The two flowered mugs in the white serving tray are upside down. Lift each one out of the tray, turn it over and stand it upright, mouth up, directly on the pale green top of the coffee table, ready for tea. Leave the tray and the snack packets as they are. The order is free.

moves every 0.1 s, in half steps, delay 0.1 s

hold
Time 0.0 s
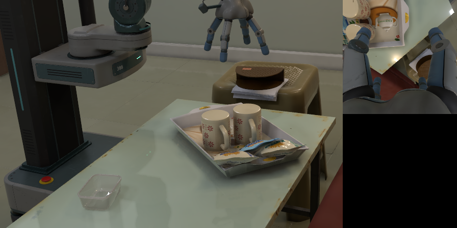C522 R539623671500600500547500588161t500407658i593500658m500593658r407500658e478520679

Ri503500499r497500499
Ri511500495r489500495
Ri518500490r482500490
Ri521500487r479500487
hold
Ri513500491r487500491
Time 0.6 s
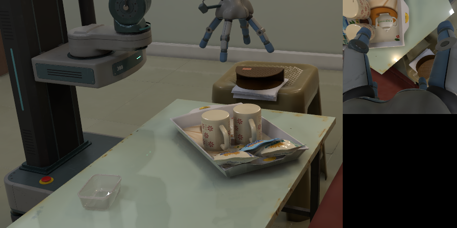C522 R539623671500600500547500588161t500407658i611500648m500593658r389500648e478520679

Ri508500494r492500494
Ri507500494r493500494
Rt500501500m500499500
R496502493500508500500t500512500m500488500
R492508479499518498500
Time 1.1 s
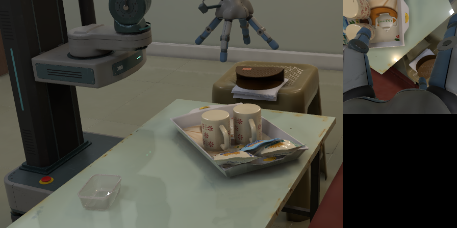C522 R539623671500600500547500588161t500407658i623500639m500593658r377500639e478520679

R484516459498534496500t500511500m500489500
R477522442498550496500t500510499m500490499
R472524431496562497500t500511500m500489500
R469526426495566496500t500511500m500489500
R469528426494566496500t500512500m500489500
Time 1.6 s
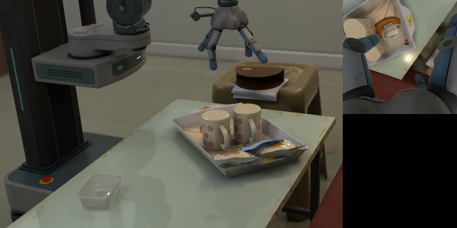C522 R534627660502600498574500567131t500426658i624500639m500576658r376500639e476520676

R468528424495566498500t500510500m500489500
R469528426495564498500t500503500m500495500
R469528426495566498500t500513499i498500502m500479499r502500502
R469528426493566499500t500504500i500500499m500494500r500500499
R472528427494566501500t500515498i498500502m500479497r502500502
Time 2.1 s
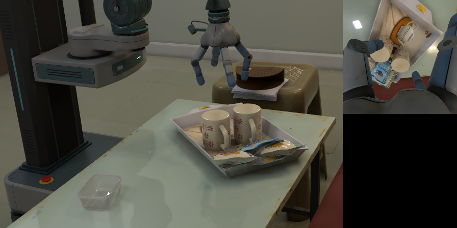C522 R525635638501600492600500507096t500442657i623500639m500557658r377500639e478521670

R472530427494564501500t500495500i501500499m500507500r499500499
R473532429494562501500
R476528440494552501500
R484522455496538502500i501500499r499500499
R491514473496524502500
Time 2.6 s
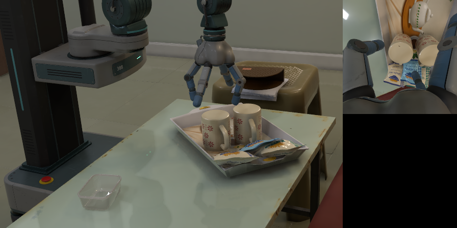C522 R518643621494599489589500455101t500440657i623500639m500560658r377500639e484525660

R495506489
hold
hold
hold
R503518505
R505542509
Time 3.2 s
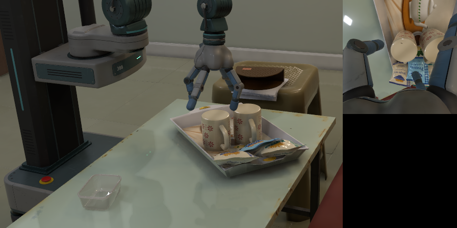C522 R517644618492599488586500448103t500439657i624500638m500561658r376500638e485527658

R505566511
R505578509
R503580505
R501572502t500504500m500496500
R500554500t500508500i499500501m500489499r501500501
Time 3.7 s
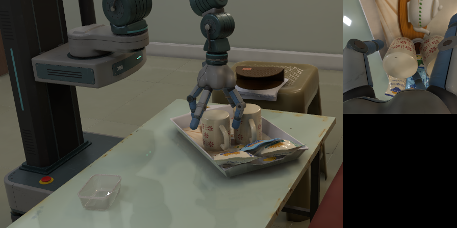C522 R519660620492599488586501448103t500439657i624500638m500561658r376500638e495534652

R500536500t500504500i500500499m500496500r500500499
R500518500t500510499i499500501m500486498r501500501
Rt500499500i501500499m500502500r499500499
hold
hold
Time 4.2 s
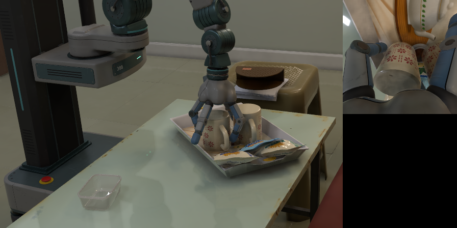C522 R519669620492599488586500449083t500449657i623500639m500550657r377500639e500540649

hold
Rt500505500m500495500
Rm500495500
Rt500505500m500495500
Rt500505500m500495500
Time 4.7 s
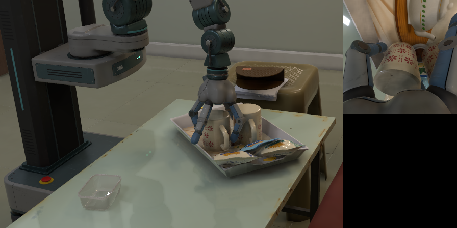C522 R519669620493599488586500449086t500448657i624500638m500552657r376500638e500540649

Rt500505500m500495500
Rt500505500m500495500
Rt500505500m500495500
Rt500501500m500498500
Rt500505499i498500502m500492499r502500502
Rt500508498i494500505m500486497r506500505
R500490500t500510497i493500506m500484496r507500506
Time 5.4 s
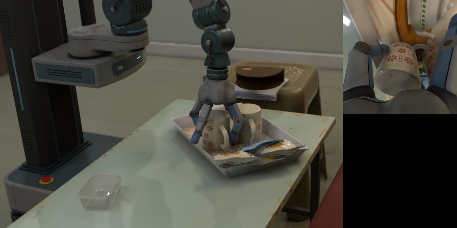C522 R519669620493599488586500449074t500454657i624500639m500547658r377500639e500540649

R500472500t500511498i493500506m500483496r507500506
R497442499502500499500i493500505r507500505
R491410500504502498500t500510498i493500505r507500505
R467398501510506493500i493500505r507500505
R432406503522510486500i493500505r507500505
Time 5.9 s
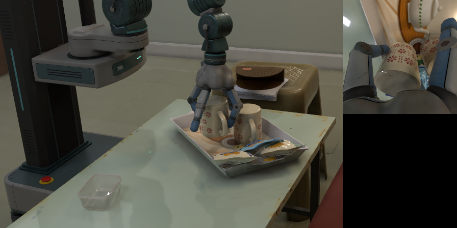C522 R517655621494599490585500448073t500455657i613500647m500546658r387500647e493533653

R399432500532514479500i493500505r507500505
R380466503538518474500i493500504r507500504
R373494506541518470500
R373508506544518468500
R384516505544518464500i497500502r503500501
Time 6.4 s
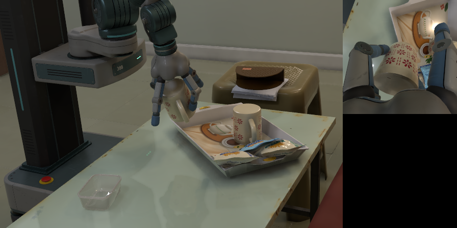C522 R491644623516597518578499437073t500455657i604500653m500546658r397500653e463522648

R396528503544516462500i496500502r504500502
R419532503538512465500
R445530501528508472500i499500500r504500502
R470520502518506482500i499500500
Ri498500501
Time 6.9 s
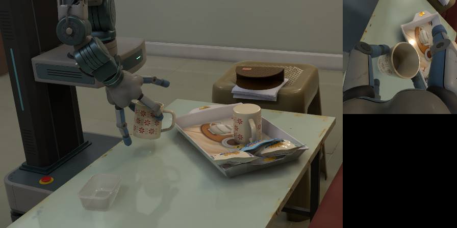C522 R470651624545578544570500429073t500455657i600500655m500546658r401500655e435533619

hold
hold
hold
hold
R503506505492500506500t500509498m500485496
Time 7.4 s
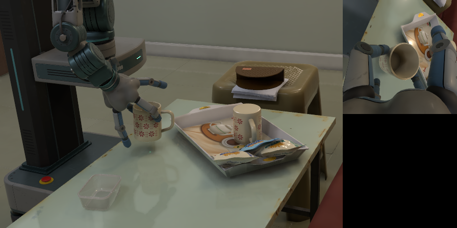C522 R470651624546577545569500428073t500455657i598500656m500546658r402500656e432535616

R509514509485500514500t500508498m500486497
R514520515480500522500m500487497
R514524513479500524500t500507498m500488497
R505522506486500516500
R495518496t500507499
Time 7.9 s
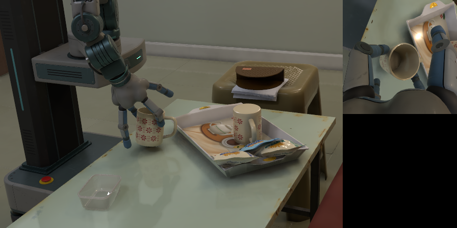C522 R472657627534588533569500428073t500455657i598500656m500546658r402500656e441531622

R486514487498500501500
R481510480m500489498
R479508481
R482510482
R488506490
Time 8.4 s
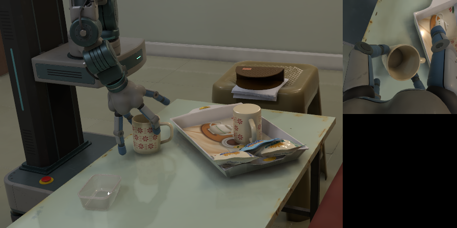C522 R469660623533589532569500428073t500455657i598500656m500547658r402500656e440533619

R495502496
hold
hold
R500498500
hold
hold
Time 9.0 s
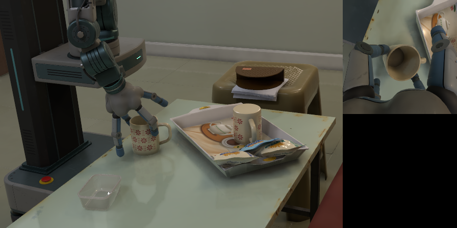C522 R467661622533589531569500428073t500455657i598500656m500547658r402500656e439534619

hold
R500502500499500503500t500504499m500493498
R500502500496500505500t500501500m500499500
R503500501494500505500t500498500m500502500
R503500501494500505500t500496500m500504500
R501500502496500506500t500492500i505500498m500508500r495500498
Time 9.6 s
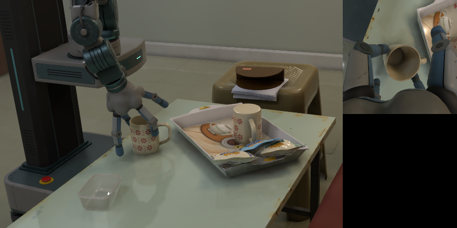C522 R467661622530591529569499428076t500453658i598500656m500548658r402500656e440533620

R500496500496500506500t500485500i515500491m500514500r485500492
R500480500t500488500i519500488m500511500r483500490
R503460501498500501500t500493500i517500488r487500491
R510432502500504500500i513500490r492500494
R523416502498510501500i509500493r494500495
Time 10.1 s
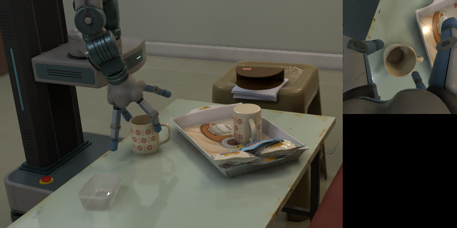C522 R467655622528592526569500428103t500439658i616500645m500561658r386500647e442529626

R555428506497528504500r494500495e541464607
R586454510496544506500i503500497r494500495e570480599
R607478513497552508500r495500495e585494583
R609492512497554508500r496500496e583500570
R610498514497556508500e580504565
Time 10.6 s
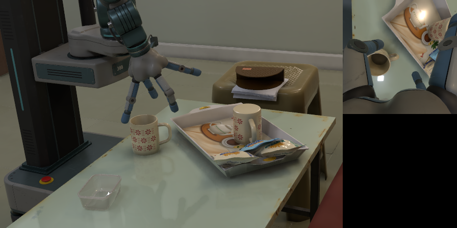C522 R486642623529595514542501409104t500439658i624500638m500561658r378500640e455521651

R612500513495556507500e576506562
R611500511497554508500e571508556
R611500511497554508500
R610500509498556510500
R611502511500556509500
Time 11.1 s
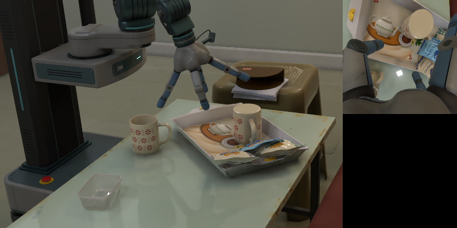C522 R515642626525597499493501400104t500439658i624500638m500561658r376500638e474523665

R610508509502554508500
R603512508501550506500
R581516508500538504500
R555514506499526503500
R528508502501514502500
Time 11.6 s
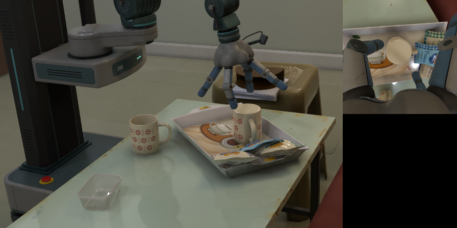C522 R539645628516598492452500412104t500439658i624500638m500561658r376500638e492529669

hold
hold
hold
hold
hold
R499520498
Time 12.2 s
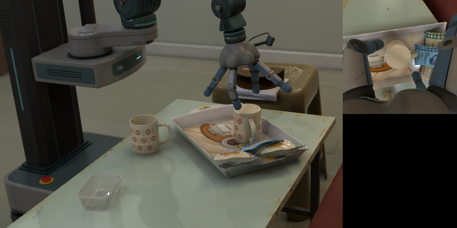C522 R542645628515599492449500414104t500439658i624500638m500561658r376500638e494531669

R499542498
R500564500
R500574500
R500576500
R500570500t500505500m500495500
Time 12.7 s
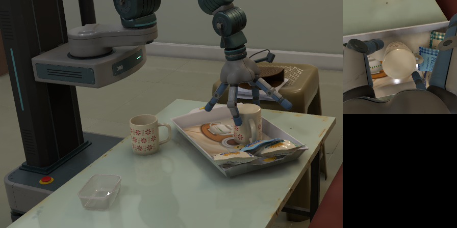C522 R542659628515599492449500414104t500439658i624500638m500561658r376500638e499537664

R501552502t500503500
R500534500t500504500m500496500
R500516500t500503500m500495500
Rt500500499m500499500
Rt500501500
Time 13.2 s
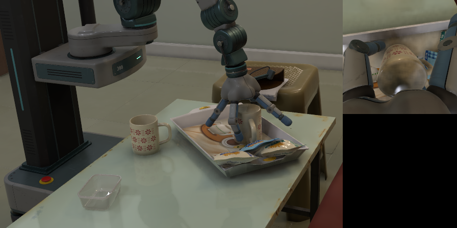C522 R542669628515599492449500414093t500444658i624500638m500556658r376500638e504544659

Rm500501500
hold
Rt500505500m500495500
hold
Rt500505500m500495500
Rt500505500m500495500
Rt500505500m500495500
Rt500505500m500495500
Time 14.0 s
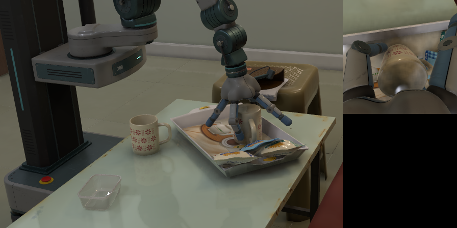C522 R542669628515599492449500414084t500449658i624500638m500551658r376500638e504544660

Rt500505500m500495500
Rt500501500m500494500
Rt500503499m500495499
Rt500507498i497500502m500490497r503500502
Rt500511497i494500506m500484496r506500506
Ri493500506r507500506
R500490500i493500505m500484496r507500505
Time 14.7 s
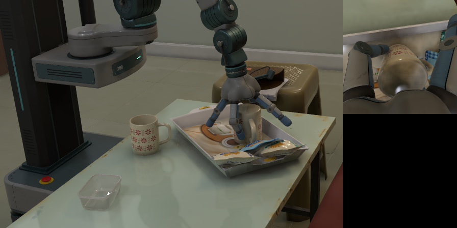C522 R542669628515599492449500414073t500454657i621500640m500546657r378500640e504544659

R500472500t500510498i493500505r507500505
R497444499i493500505r507500505
R493414495i493500505r507500505
R474402484504500507500i493500505r507500505
R448404464507500514500i493500504r507500505
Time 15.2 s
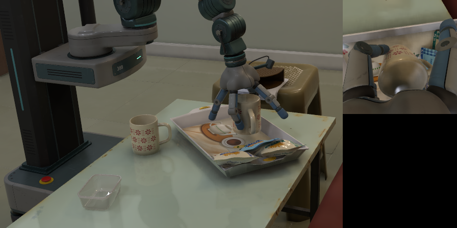C522 R541659627515598491449500414073t500455657i611500648m500546657r389500648e499537663

R420426444513500520500i493500504r507500504
R400458432514502524500
R391486427516502528500i494500503r502500501
R390496426517500529500r503500501
R388500425517500529500
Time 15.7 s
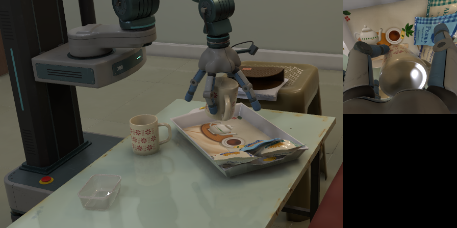C522 R523644616500600500448500414073t500455657i603500653m500546657r397500654e489532658

R388502425517500529500i497500501r503500501
R389504427517500529500r504500502
R391510427519500533500
R397520429521500537500
R406530434523500540500
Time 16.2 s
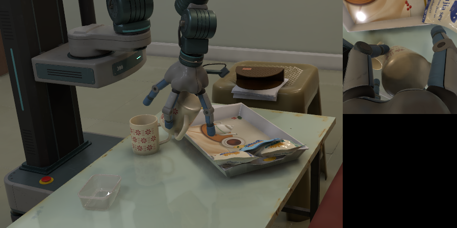C522 R491644596472595517449501414073t500455657i597500656m500546657r402500656e486540637

R425532446519500537500
R451528465515500529500
R470520486509500518500e503602453
Re501568479
R497506504
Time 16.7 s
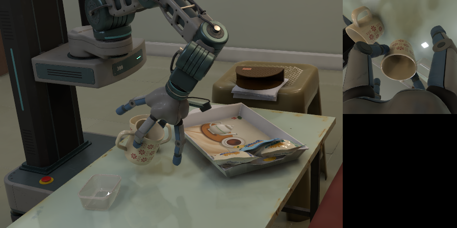C522 R473650584450581531449501414073t500455657i597500656m500546657r403500656e487565615

hold
R497500504
hold
hold
hold
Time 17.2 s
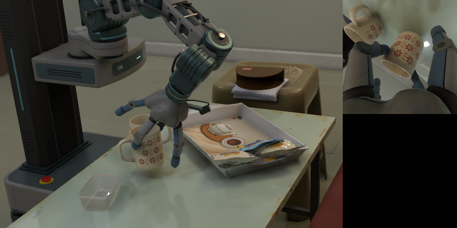C522 R473651584448580531449500414073t500455657i597500656m500546657r403500656e487569615

hold
R501500497497500499500e513486507
R499504498495500496500
R498506505495500494500
R495504507496500493500
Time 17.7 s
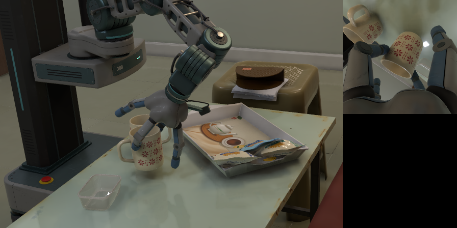C522 R473652584449581530449500414073t500455657i597500656m500546657r403500656e489567617

R495506503495500491500
R495514503490500485500
R492522506486500480500e477464543
R496522505487500484500e479474529
R504520498e491494505
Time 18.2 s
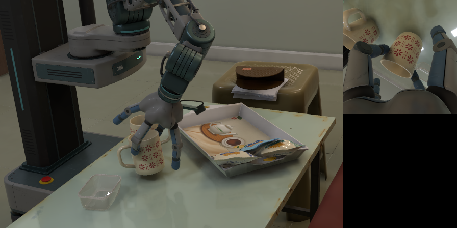C522 R472656585458587525449500414073t500455657i597500656m500546657r403500656e488561625

R514516493e504510498
R517510489
R510506493
hold
hold
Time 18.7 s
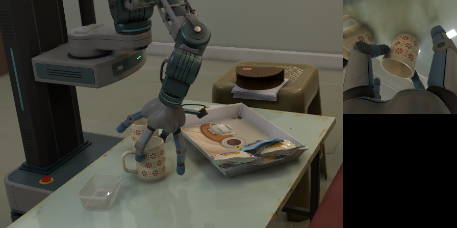C522 R475660584461589522449499414073t500455657i597500656m500546657r403500656e488562625

R498500501498500496500t500508499m500487497
R498500501497500495500t500503500m500495499
R498500501496500493500t500499500m500501500
R500500500496500493500t500497500m500503500
R498498501496500493500t500495500m500505500
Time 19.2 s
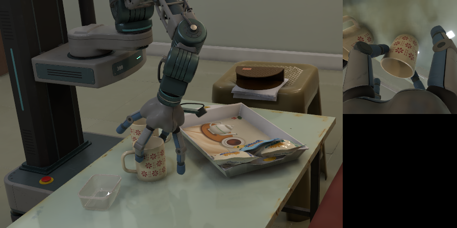C522 R474660584464591521448500414074t500454657i597500656m500547657r403500656e486560626

R498496501496500493500t500485500i512500494m500515500r488500493
R500482500t500487500i515500492m500513500r483500490
R500464500t500491500i519500489r482500489
R499438503499500498500t500498500i515500489m500503500r483500488
R495418507495500496500i512500491
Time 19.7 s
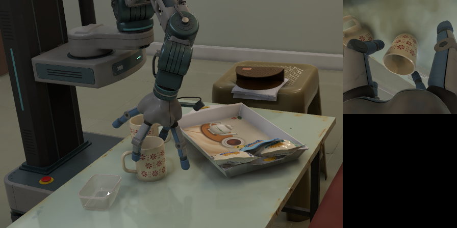C522 R474656584468593519448500414102t500439657i611500649m500560658r389500648e484556629

R482404527490500485500i508500493r492500493
R473406545485500474500
R473422548485500474500r497500498
R481448534490500480500
R490476516496500488500i501500499
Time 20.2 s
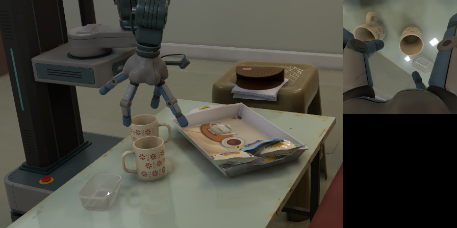C522 R471636590481598510449499414103t500439657i623500639m500561658r377500639e475536648

hold
hold
hold
R500500500
hold
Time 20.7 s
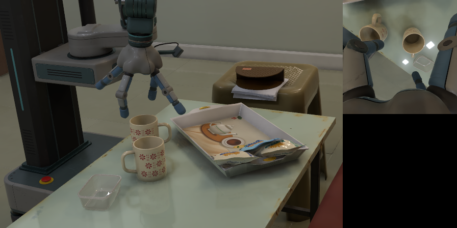C522 R469631593488599507449500414103t500439657i624500638m500561658r376500638e472533652

hold
hold
hold
hold
hold
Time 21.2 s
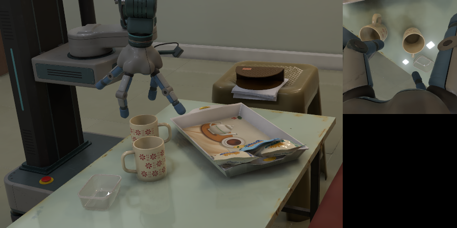C522 R469631593487599507449500414103t500439657i624500638m500561658r376500638e472533652

hold
hold
hold
hold
hold
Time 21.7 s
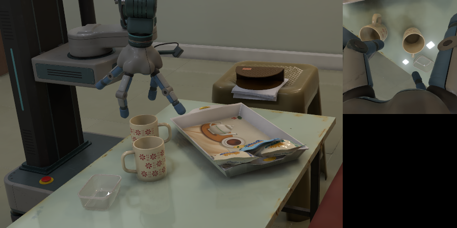C522 R469631593487599507449500414103t500439657i624500638m500561658r376500638e472533652

done
